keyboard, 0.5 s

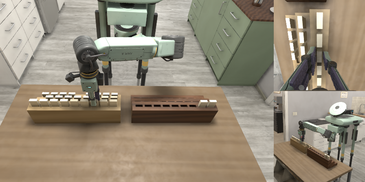R -136 600 485, 0 100 0, 5 0 -100, 18. Base. Camera 742, 5 74 67, 100 -7 0

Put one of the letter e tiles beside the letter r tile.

> f10 w1
